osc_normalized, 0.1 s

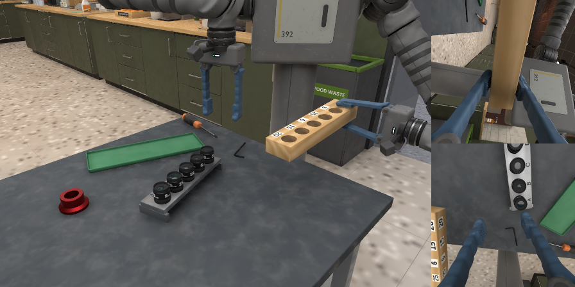R 426 -228 992, 0 0 -100, -39 -92 0, 64. L 335 86 959, -66 -75 -1, 2 -2 100, 37. Camera 1164 -168 1281, -89 -9 -46, -10 100 -1

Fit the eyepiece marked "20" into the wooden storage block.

[-0.010, -0.026, -0.038, 0.000, 0.002, 0.013, -0.03, 0.000, 0.000, 0.000, 0.000, 0.000, 0.000, 1.00]
